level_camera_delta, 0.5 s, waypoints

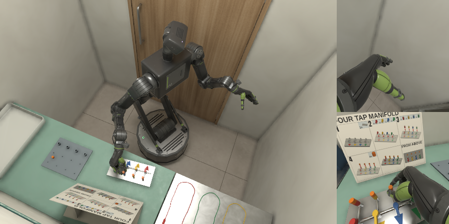R -225 1463 434, 43 75 -50, -76 0 -65, 4, tips 16 32 124, 16 59 126, 7 44 65, -10 42 58, -21 41 53. L 577 1359 852, 34 49 -80, -90 -9 -43, 96, tips 15 12 123, 21 -106 124, 4 -106 125, -13 -107 122, -28 -104 102. Base. Camera 1542, 3 86 50, 100 -3 0

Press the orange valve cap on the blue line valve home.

R500500500500500500515t500490500i499511500m500500505r500499505l501498503 L500500500
